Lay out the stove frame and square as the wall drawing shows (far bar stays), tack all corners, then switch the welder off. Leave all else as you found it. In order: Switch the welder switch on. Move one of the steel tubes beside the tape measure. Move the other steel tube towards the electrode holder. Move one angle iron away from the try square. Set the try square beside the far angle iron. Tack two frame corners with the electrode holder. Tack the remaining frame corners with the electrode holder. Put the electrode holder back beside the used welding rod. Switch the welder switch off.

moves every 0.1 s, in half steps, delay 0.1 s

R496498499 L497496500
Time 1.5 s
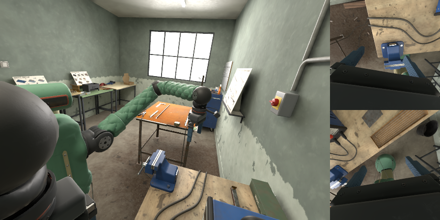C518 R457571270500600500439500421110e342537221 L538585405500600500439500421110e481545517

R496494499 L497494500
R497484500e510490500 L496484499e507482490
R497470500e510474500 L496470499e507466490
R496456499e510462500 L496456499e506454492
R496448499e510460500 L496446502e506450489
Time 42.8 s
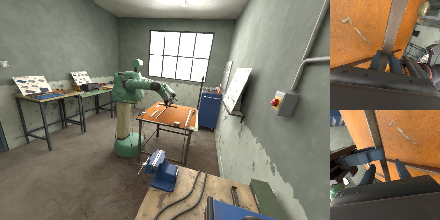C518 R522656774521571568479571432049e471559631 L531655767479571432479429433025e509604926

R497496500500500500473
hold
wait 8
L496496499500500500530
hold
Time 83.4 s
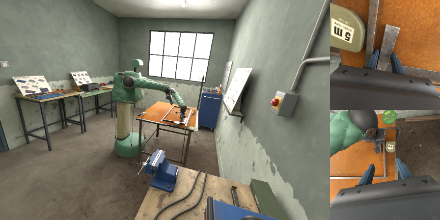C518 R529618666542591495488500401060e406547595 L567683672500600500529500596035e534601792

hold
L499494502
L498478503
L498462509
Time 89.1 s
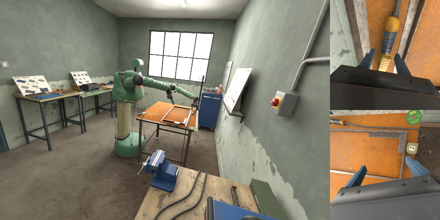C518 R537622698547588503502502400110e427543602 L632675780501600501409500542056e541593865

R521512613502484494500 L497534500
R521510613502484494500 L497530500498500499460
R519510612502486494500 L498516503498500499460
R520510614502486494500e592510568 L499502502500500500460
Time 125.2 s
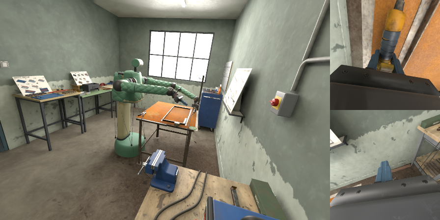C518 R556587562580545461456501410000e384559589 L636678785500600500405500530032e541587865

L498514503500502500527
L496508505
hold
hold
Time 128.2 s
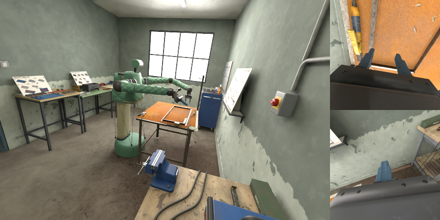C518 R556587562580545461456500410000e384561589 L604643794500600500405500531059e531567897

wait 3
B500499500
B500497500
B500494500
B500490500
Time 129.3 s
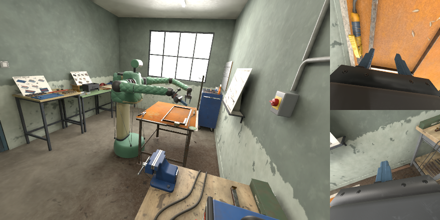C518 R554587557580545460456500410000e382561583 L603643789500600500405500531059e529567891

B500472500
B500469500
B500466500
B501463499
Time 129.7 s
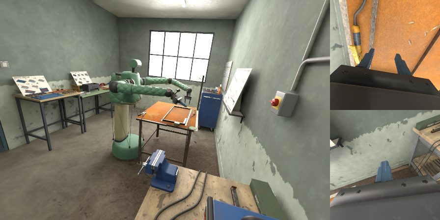C518 R551587546580545461456500410000e379561572 L599643778500600500405500531059e526567880

B501458499
B501456500
B500453500
B500451500
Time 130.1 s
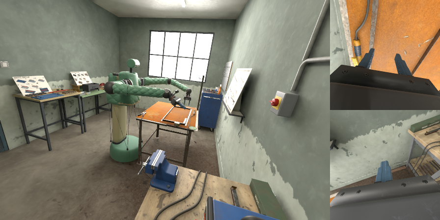C518 R547587530580545460456500410000e374561556 L595643762500600500405500531059e521567864

B501448500
B501447500
B501444499
B500443500
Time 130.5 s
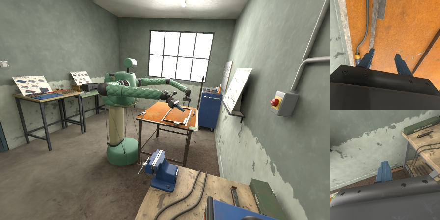C518 R540587509580545460456500410000e368561536 L589643741500600500405500531059e515567844

B500441500
B501440500
B501439499
B501437499
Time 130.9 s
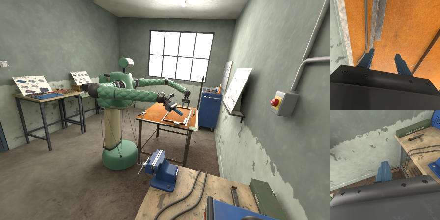C518 R533587486580545460456501410000e361561512 L582643718500600500405500531059e508567821

B501438500
B501436500
B501436500
B501435499
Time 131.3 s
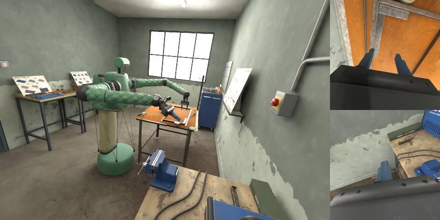C518 R526587460580545460455500410000e354561487 L575643692500600500405500531059e501567795

B500435499
B500435500
B501437500
B501437499
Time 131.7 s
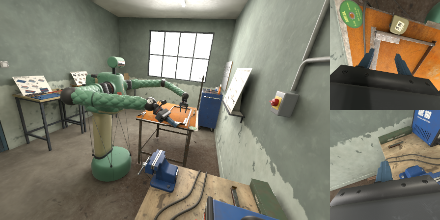C518 R518587434580545460455501410000e346561461 L566643666500600500405500531059e493567769

B501437500
B501439500
B501441499
B501441500
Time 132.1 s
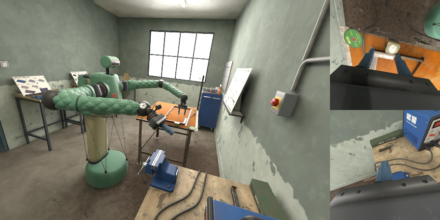C518 R510587409580545460455500411000e338561436 L559643641500600500405500531059e486567744

B501443500
B500445500
B500447500
B501449500
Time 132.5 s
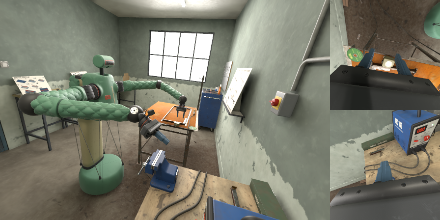C518 R503587386580545460455500411000e331560413 L552643618500600500405500532059e479567721

B501450499
B501453500
B500456500
B500459500
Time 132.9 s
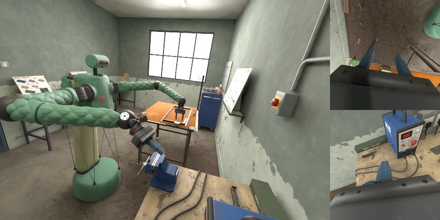C518 R497587366580545460455500411000e325560393 L546643598500600500405500532059e473567701

B501463500
B501466500
B500469500
B500472500
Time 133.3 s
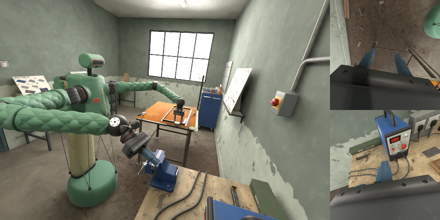C518 R492587350580545460455500411000e320560378 L542643582500600500405500532059e469567686

B500475500
B500478500
B500482500
B501486499
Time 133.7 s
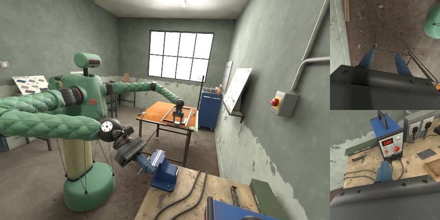C518 R489587340580545460455500411000e317560368 L539643572500600500405500532059e465567676

B501490500
B500493500
hold
hold
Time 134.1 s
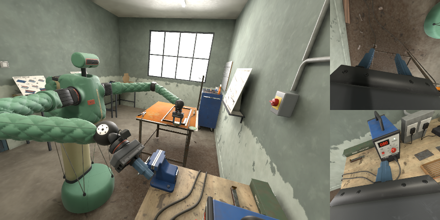C518 R488587336580545460455500411000e316560363 L538643568500600500405500532059e464567671

hold
hold
hold
R521506488498498496500
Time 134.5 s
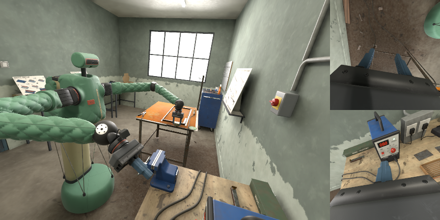C518 R487587336580545460455500411000e316560363 L537643567500600500405500532059e464567670

R546512475498498493500
R571522461496496492500
R583526452493496490500
R591528448492496487500e611510522
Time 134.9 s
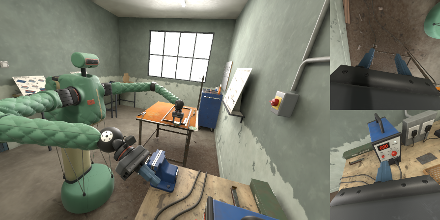C518 R496590330582541461457501410000e324561364 L537643567500600500405500532059e464567670

R590526450494496488500
R577518460496496489500
R565514469496498492500
R555506479
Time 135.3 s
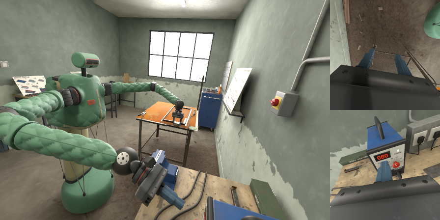C518 R514597319586534462460500409000e342563368 L537643567500600500405500532059e464567671

R551504488
R542504494498500499500
R528508499
R514514501
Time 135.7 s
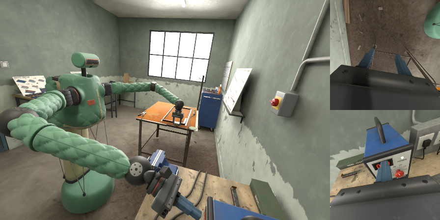C518 R526599315587532462460500408000e355563372 L537643567500600500405500532059e464567671

R502518501
R495520504
R495518506
R497520508
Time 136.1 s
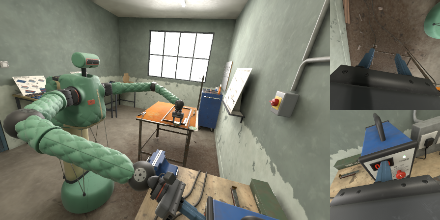C518 R528603314587531462460500408000e358566373 L537643567500600500405500532059e464567671

R498518506
R496510505
R494502505
R476494509
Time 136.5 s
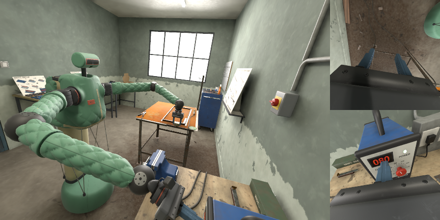C518 R528607314587531462460500408000e359569373 L537643567500600500405500532059e464567671

R454490515
R437486518
R433482520501500498540
R432474524501500498540
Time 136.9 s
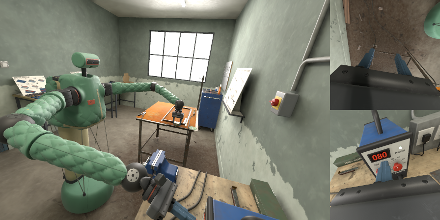C518 R520606316587531462460500408000e349570369 L537643567500600500405500532059e464567671

R426464530500500500540e443492483
R422452534500498500540e436482485
R418442536500498500540
R419442535500500500540
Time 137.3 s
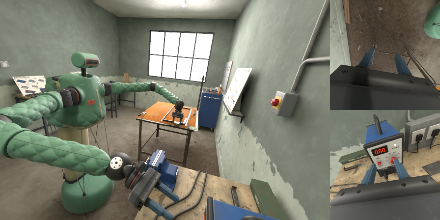C518 R505599322587531462460500408060e332569365 L537643567500600500405500532059e464567671

R431446533500500500530
R444460525
R463470520
R482484511
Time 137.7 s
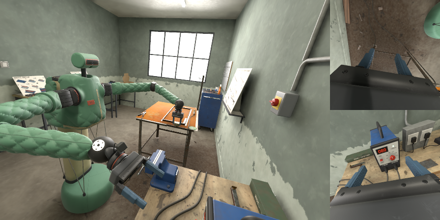C518 R491589328587531462460500409110e316568363 L537643567500600500405500532059e464568671

hold
R498494503
hold
hold
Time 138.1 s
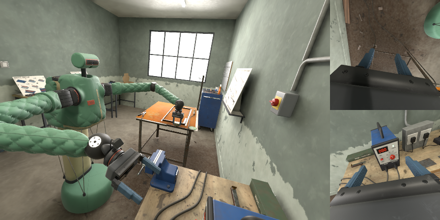C518 R489588329587531462460501408110e313568362 L537643567500600500405500532059e464568670

hold
R517508500500500500460e543492502 Le508496483
R536520499499502502460e561496505
R547528500497502500460e571498508
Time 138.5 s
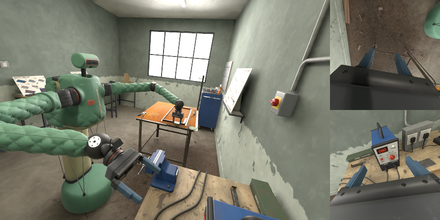C518 R489588329587531462460501408110e314568362 L537643567500600500405500532059e464567671

R547534497500502500460e573508509
R550530497500504500460
R547526497500504500460
R546528499498502499460
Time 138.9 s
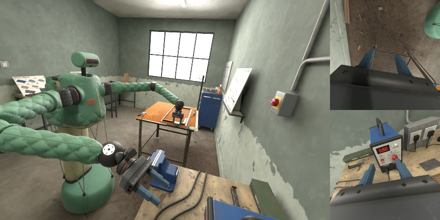C518 R500595327586531460458500409048e326568363 L537643567500600500405500532059e464566670

R546528499498502499471
R548528499500504500500
R550526497500504500500
R548522496
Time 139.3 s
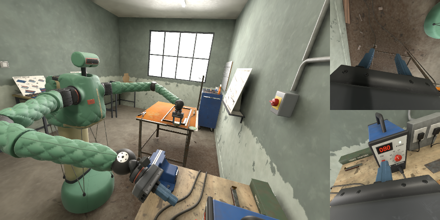C518 R511602326586531459456500410000e337571366 L537643567500600500405500532059e464566670

R548514493
R546508492
R544504491
R533506492
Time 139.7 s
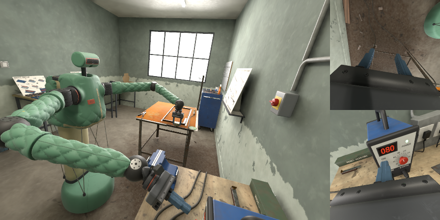C518 R521607324585531458456500410000e349573369 L537643567500600500405500532059e464566671

R520510497
R506514499
R499514502e530512513
R498518503e529512511
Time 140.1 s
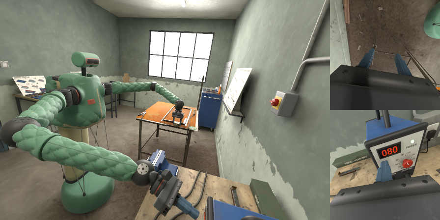C518 R527610322585531458456500410000e355574371 L537643567500600500405500532059e464566671

R498518503
R498520503
R499518502
R502512501
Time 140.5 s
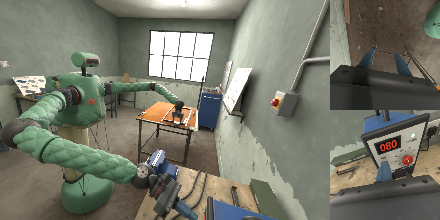C518 R526614323585531458456500410000e355576371 L537643567500600500405500532059e464566671

R500506503
R482498507
R460492513
R442484517
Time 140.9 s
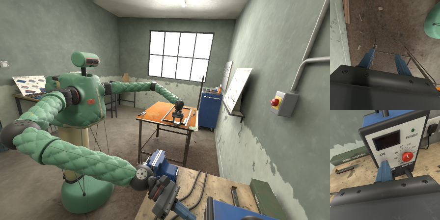C518 R525616323585531458456500410000e354577371 L537643567500600500405500532059e464566670

R435478524500500500540
R430468528500500500540
R428462534500500500540
R424452538500500500540
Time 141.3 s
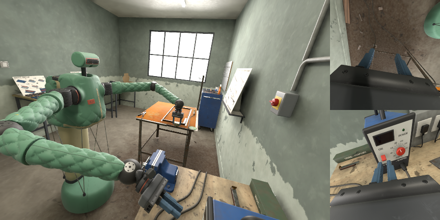C518 R512612327585531457455500411023e339577366 L537643567500600500405500532059e464566671

R423446540500500500540e440480487 Le509506482
R424442538500500500540
R431446536500498500529
R447458528
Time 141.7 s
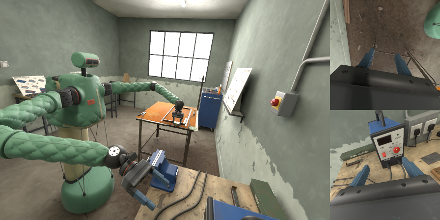C518 R496602335585531457455500411102e322573363 L537643567500600500405500532059e464566670

R463470520
R480484513
hold
hold
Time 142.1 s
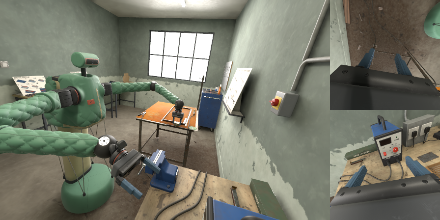C518 R488596339585531458456500410110e314572362 L537643567500600500405500532059e464566670

hold
hold
R498494503
hold
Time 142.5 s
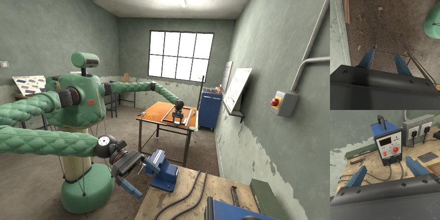C518 R488596339585531458456500410110e313572362 L537643567500600500405500532059e464566670

hold
hold
hold
hold
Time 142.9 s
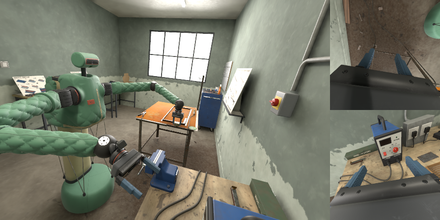C518 R488596339585531458456500410110e313572362 L537643567500600500405500532059e464566670

hold
hold
hold
hold
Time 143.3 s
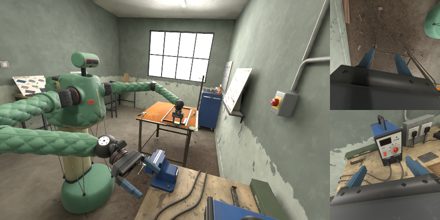C518 R488596339585531458456500410110e313572362 L537643567500600500405500532059e464566670

done
